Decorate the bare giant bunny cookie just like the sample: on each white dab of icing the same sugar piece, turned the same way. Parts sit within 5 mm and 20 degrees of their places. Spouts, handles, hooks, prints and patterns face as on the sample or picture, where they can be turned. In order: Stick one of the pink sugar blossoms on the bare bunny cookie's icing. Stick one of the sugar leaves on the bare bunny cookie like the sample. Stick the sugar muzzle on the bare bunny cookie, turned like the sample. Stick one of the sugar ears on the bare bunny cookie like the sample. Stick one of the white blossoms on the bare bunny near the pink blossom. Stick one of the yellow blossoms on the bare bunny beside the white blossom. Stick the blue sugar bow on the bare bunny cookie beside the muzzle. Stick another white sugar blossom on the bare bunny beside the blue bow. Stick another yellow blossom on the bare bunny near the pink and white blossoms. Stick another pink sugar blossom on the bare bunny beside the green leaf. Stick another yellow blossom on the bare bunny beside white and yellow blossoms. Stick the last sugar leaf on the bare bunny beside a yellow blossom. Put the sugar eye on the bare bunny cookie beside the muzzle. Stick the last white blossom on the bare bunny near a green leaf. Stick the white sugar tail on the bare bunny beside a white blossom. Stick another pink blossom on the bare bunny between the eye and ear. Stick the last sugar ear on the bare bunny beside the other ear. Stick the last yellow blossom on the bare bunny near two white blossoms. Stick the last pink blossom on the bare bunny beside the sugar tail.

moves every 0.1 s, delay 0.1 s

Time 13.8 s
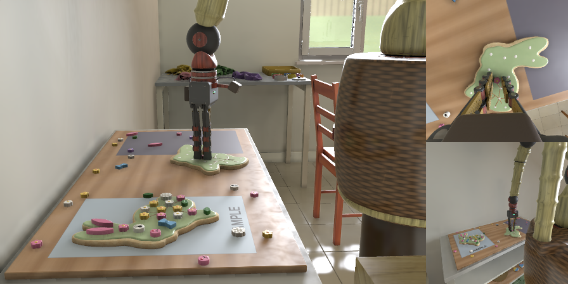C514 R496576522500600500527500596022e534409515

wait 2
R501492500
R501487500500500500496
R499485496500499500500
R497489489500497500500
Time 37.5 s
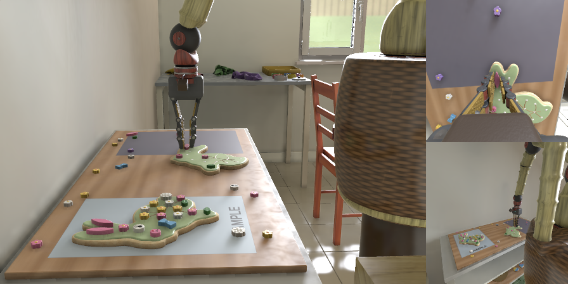C514 R483576547500600500600500500016e533415529

hold
hold
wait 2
R501492500
R500487501500500500509
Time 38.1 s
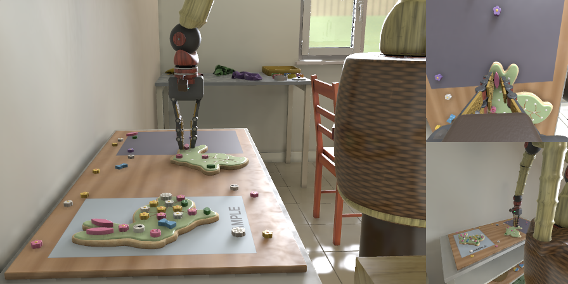C514 R483576547500600500600500500018e533415529

R496485503
R492488506500499500500
R482491512500498500500
R473493518500498500500
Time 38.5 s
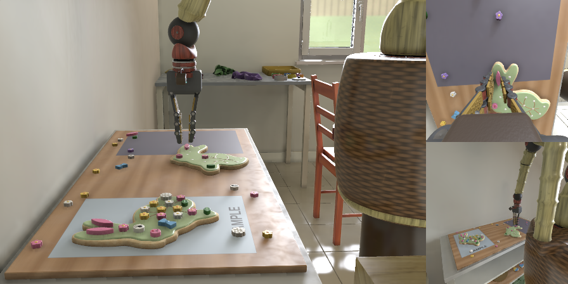C514 R482572548500600500600500501018e534412528

R464494524500497500500
R460496526500497500500
R458496527500497501500
R459497527500497501500
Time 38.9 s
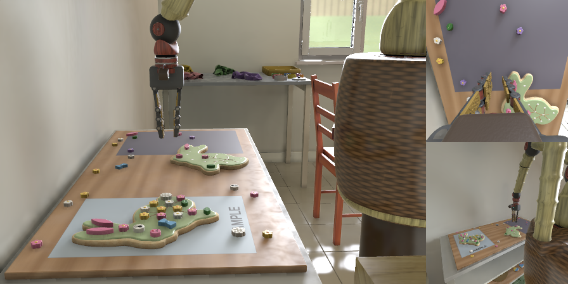C514 R468570556501600500600499505027e529418532

R459497527500497501500
R459498526500497501500
R458499527500496501500
R459500527501496501500
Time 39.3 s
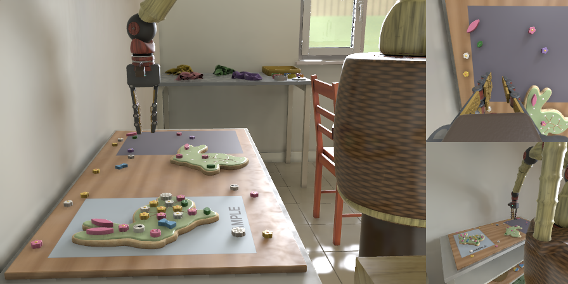C514 R450570567501600499600500509027e523430537

R463501524501497501500
R469502520501498501500
R478504514500498501500
R487506509
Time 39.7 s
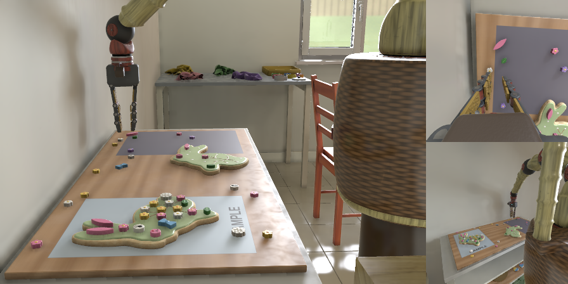C514 R435571576501600500599499513027e517446541

R495504504
hold
hold
hold
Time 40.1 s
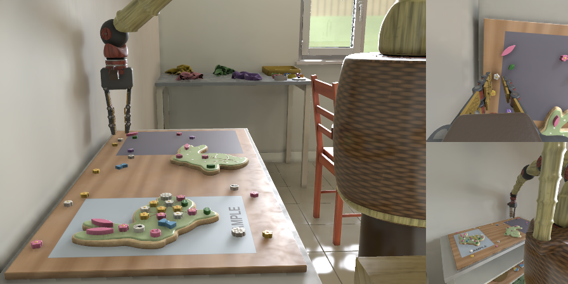C514 R430573580500600499599500515027e516453542

R501498499
hold
hold
R502498500
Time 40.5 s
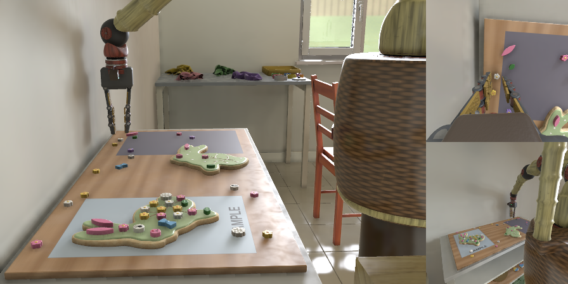C514 R430573579500600500599500515027e516453542

hold
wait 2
R502497500
hold
hold
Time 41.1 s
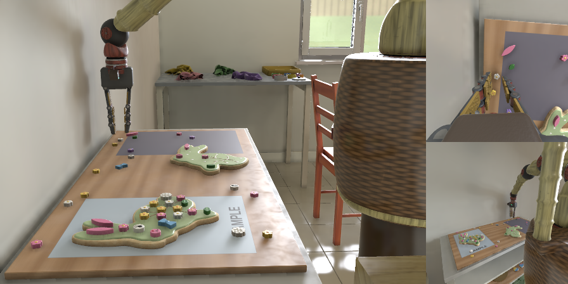C514 R430573580500600500599500515027e516452542

hold
R501503500
R501508500
R501511500
R501510500501500500485
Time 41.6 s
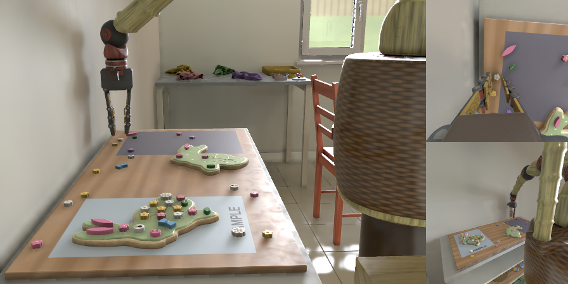C514 R430575580500600500599500515027e515454542

R501508500
R502505499
hold
hold
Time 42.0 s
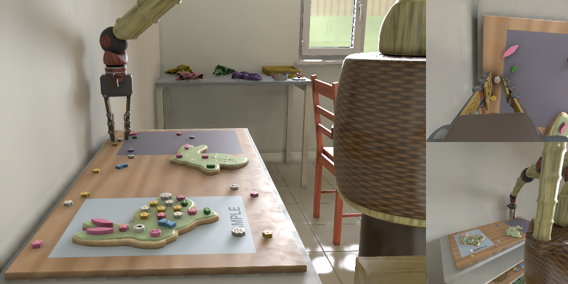C514 R430579580500600500599500515027e515458542

R502498500
hold
hold
hold
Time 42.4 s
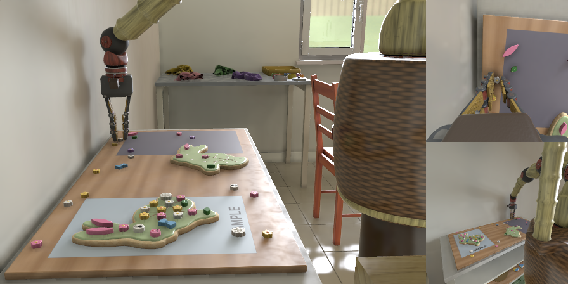C514 R430579580500600500599500515016e515458542

R502499500500500500494
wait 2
R502490500
R503482499
R506478497
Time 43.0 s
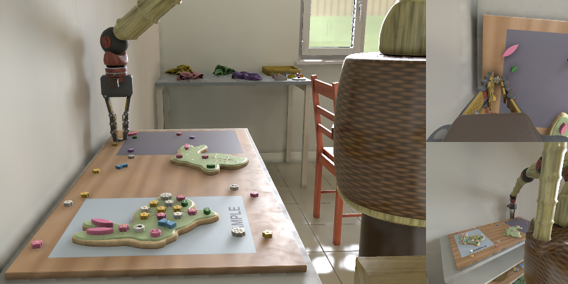C514 R430578580500600500599499515015e515457542

R512482492499500500500
R521487486
R531490480500501500500
R539493475
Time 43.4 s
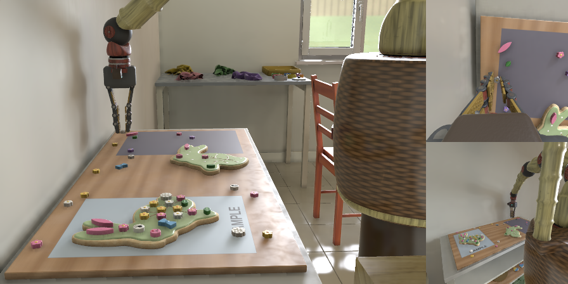C514 R434572577500600500599500515015e517446541

R544493471500501500500
R546495470499501499500
R546497470499502499500
R546498470
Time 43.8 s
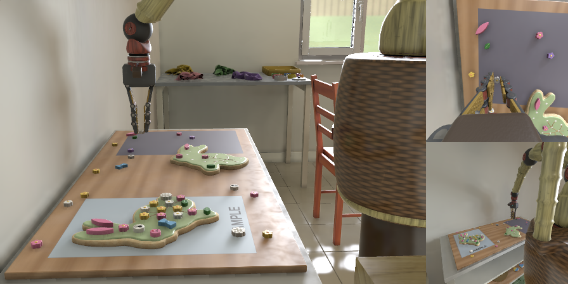C514 R451569566499600501599501513015e524428536

R546498470
R546497470499501499500
R547498470499502499500
R546499470
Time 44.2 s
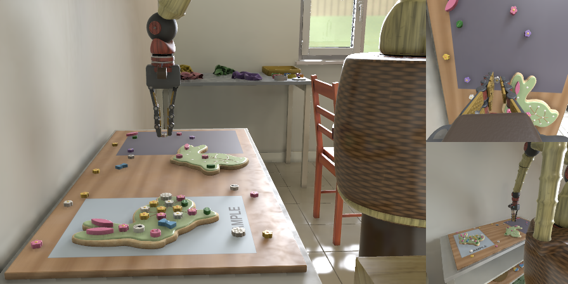C514 R469569553499600500599501511015e531416530

R546499470500501500500
R546499470
R546500471499502499500
R542500473
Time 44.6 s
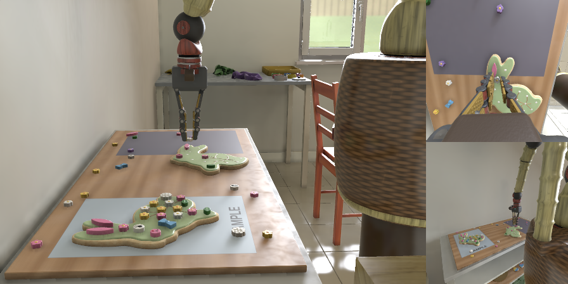C514 R486569542499600501600501510015e537407524

R535500478
R526501484
R517502490
R508501496500501500500
